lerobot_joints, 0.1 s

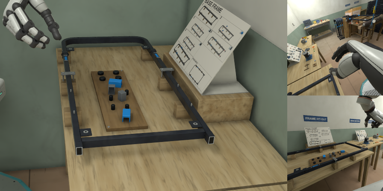R joints -4 -28 128 -83 84 127, 465 -189 375, 67 -30 -67, -43 -90 -2, 38, tips 21 37 177, 33 96 178, 9 96 178, -14 57 94, -31 56 85. Torso joints 430. Base. Camera 749 -1284 764, 0 89 -45, 100 3 6
{"j1.pos": -3.6, "j2.pos": -27.8, "j3.pos": 127.9, "j4.pos": -82.6, "j5.pos": 84.5, "j6.pos": 127.4, "grip.pos": 28, "thumb_x.pos": 21.0, "thumb_y.pos": 36.5, "thumb_z.pos": 176.8, "index_x.pos": 33.2, "index_y.pos": 95.9, "index_z.pos": 177.7, "middle_x.pos": 8.6, "middle_y.pos": 95.8, "middle_z.pos": 177.7, "ring_x.pos": -14.0, "ring_y.pos": 56.7, "ring_z.pos": 93.8, "little_x.pos": -30.6, "little_y.pos": 55.7, "little_z.pos": 84.9, "t1.pos": 430.0, "forward.pos": 0.0, "left.pos": 0.0, "turn_left.pos": 0.0}

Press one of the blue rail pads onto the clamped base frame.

{"j1.pos": -3.7, "j2.pos": -27.5, "j3.pos": 127.8, "j4.pos": -82.7, "j5.pos": 84.7, "j6.pos": 127.5, "grip.pos": 28, "thumb_x.pos": 21.2, "thumb_y.pos": 37.2, "thumb_z.pos": 176.3, "index_x.pos": 33.2, "index_y.pos": 96.1, "index_z.pos": 177.8, "middle_x.pos": 8.6, "middle_y.pos": 96.0, "middle_z.pos": 177.7, "ring_x.pos": -14.0, "ring_y.pos": 56.7, "ring_z.pos": 93.8, "little_x.pos": -30.3, "little_y.pos": 55.7, "little_z.pos": 85.0, "t1.pos": 430.0, "forward.pos": 35.1, "left.pos": 15.1, "turn_left.pos": 0.0}
